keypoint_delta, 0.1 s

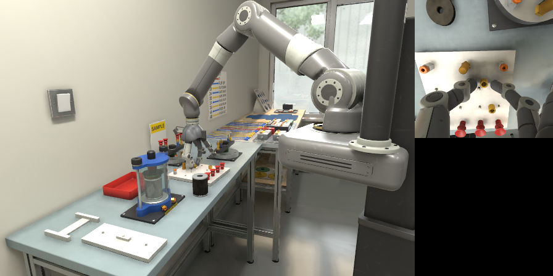R -67 367 1125, 1 100 2, 53 -2 85, 25, tips 0 -25 176, 30 125 157, 0 23 178, -30 124 158. Base. Camera 1257, -1 22 98, 100 3 0

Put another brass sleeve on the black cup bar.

R500503500498500496502500503t500500500i500500500m500500500r500500500
